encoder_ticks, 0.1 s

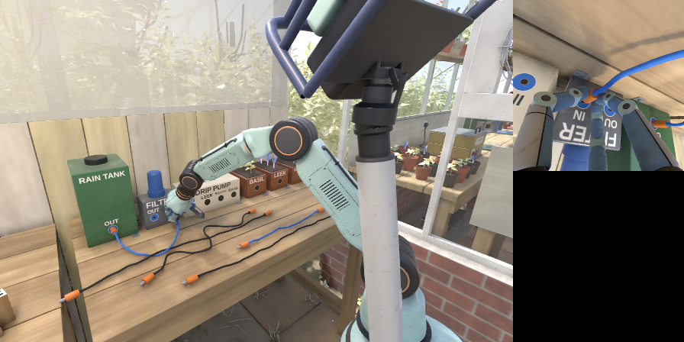R joints -15 25 84 -27 24 -44, 670 143 52, 61 1 -79, 14 98 13, 7, tips 0 -24 145, 1 2 147, -7 2 150. Torso joints 134. Base. Camera -129 603 527, 61 -72 -32, -76 -65 1
1876,2338,3007,1744,2323,1545,7,0,-24,145,1,2,147,-7,2,150,134,0,0,2048

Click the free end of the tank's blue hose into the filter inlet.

1880,2348,2988,1758,2328,1528,51,0,10,124,-38,-23,97,40,-23,93,134,0,0,2048
